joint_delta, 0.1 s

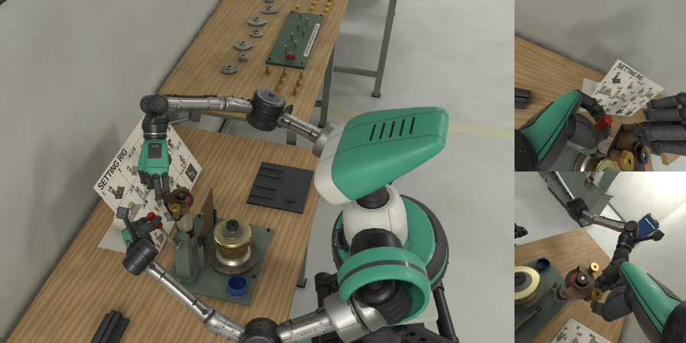R joints 115 32 -81 61 124 -90 -56, 585 -117 311, 0 -1 -100, -5 100 -1, 22, tips 15 28 124, 24 65 125, 6 65 125, -10 40 65, -21 39 59. L joints 71 12 -28 73 77 -80 64, 611 -48 262, -40 -87 -29, -83 21 51, 16, tips 15 -31 124, 23 -62 125, 6 -62 125, -10 -43 56, -22 -42 51. Torso joints 181. Base. Camera 337 922 1321, 0 -74 -67, -100 -1 1

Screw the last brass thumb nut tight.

R490404522343513358302496t500504500i500501500m500501500r500500501l500500501 L501499499499499500501485t503477492i499510496m499508496r500501500l500500500 B500500500
